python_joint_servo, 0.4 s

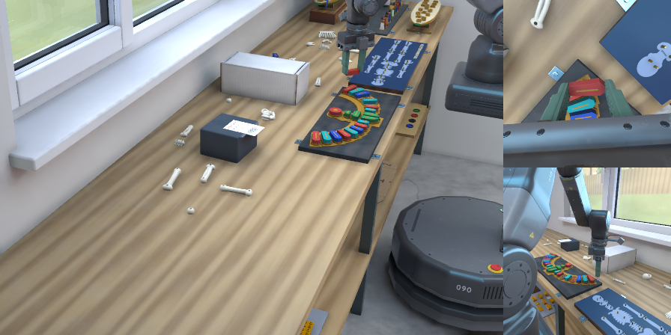R joints -31 39 100 -1 40 73, 464 162 80, 0 -1 -100, -67 -74 0, 47. Torso joints 427. Base. Camera 28 2262 833, 30 -83 -47, -93 -36 3
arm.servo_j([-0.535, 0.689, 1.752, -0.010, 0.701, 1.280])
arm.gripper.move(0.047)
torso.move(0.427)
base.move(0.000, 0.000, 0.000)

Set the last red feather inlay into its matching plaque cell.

arm.servo_j([-0.771, 0.686, 1.810, 0.001, 0.649, 1.597])
arm.gripper.move(0.039)
